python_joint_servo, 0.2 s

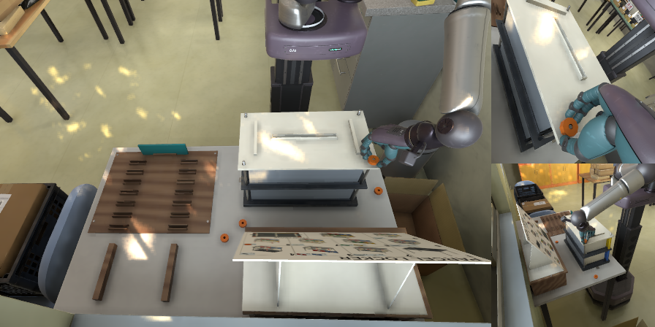R joints -67 79 -57 83 -134 -87 -40, 416 190 256, 0 0 -100, -76 -65 0, 25, tips 15 27 125, 23 67 125, 6 67 125, -10 40 66, -21 39 59. Torso joints 925. Base. Camera 890 -114 917, -57 -7 -82, -3 100 -6
arm.servo_j([-1.171, 1.377, -0.997, 1.456, -2.338, -1.510, -0.706])
arm.gripper.move(0.025)
arm.move_thumb(0.015, 0.027, 0.125)
arm.move_index(0.023, 0.067, 0.125)
arm.move_middle(0.006, 0.067, 0.125)
arm.move_ring(-0.010, 0.040, 0.066)
arm.move_little(-0.021, 0.039, 0.059)
torso.move(0.925)
base.move(0.000, 0.000, 0.000)

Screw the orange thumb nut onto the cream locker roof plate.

arm.servo_j([-1.145, 1.378, -0.992, 1.444, -2.310, -1.539, -0.647])
arm.gripper.move(0.018)
arm.move_thumb(0.015, 0.030, 0.125)
arm.move_index(0.023, 0.062, 0.125)
arm.move_middle(0.006, 0.062, 0.125)
